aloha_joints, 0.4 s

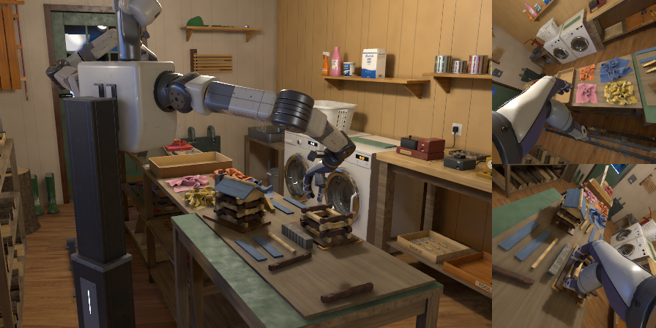R joints 18 85 -42 87 127 -55 -85, 420 -477 221, 1 -1 -100, 42 91 0, 29, tips 15 25 124, 24 69 125, 7 69 125, -10 40 66, -21 39 60. L joints 107 76 -69 110 -94 93 -147, 480 380 611, 0 0 -100, -100 0 0, 96, tips 15 12 123, 21 -106 124, 4 -106 125, -13 -107 122, -28 -104 102. Torso joints 927. Base. Camera -917 -1132 685, 79 56 -23, 58 -82 0
[1.868, 1.328, -1.196, 1.916, -1.636, 1.631, -2.569, 1.00, 0.015, 0.012, 0.123, 0.021, -0.106, 0.124, 0.004, -0.106, 0.125, -0.013, -0.107, 0.122, -0.028, -0.104, 0.102, 0.312, 1.479, -0.735, 1.526, 2.208, -0.963, -1.492, 0.30, 0.015, 0.025, 0.124, 0.024, 0.069, 0.125, 0.007, 0.069, 0.125, -0.010, 0.040, 0.066, -0.021, 0.039, 0.060, 0.927, 0.000, 0.000, 0.000]

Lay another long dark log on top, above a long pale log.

[1.868, 1.327, -1.197, 1.916, -1.636, 1.632, -2.569, 1.00, 0.015, 0.012, 0.123, 0.021, -0.106, 0.124, 0.004, -0.106, 0.125, -0.013, -0.107, 0.122, -0.028, -0.104, 0.102, 0.170, 1.432, -0.807, 1.479, 2.288, -0.937, -1.645, 0.31, 0.015, 0.025, 0.124, 0.024, 0.069, 0.126, 0.007, 0.070, 0.126, -0.010, 0.040, 0.066, -0.021, 0.039, 0.060, 0.927, 0.000, 0.000, 0.000]
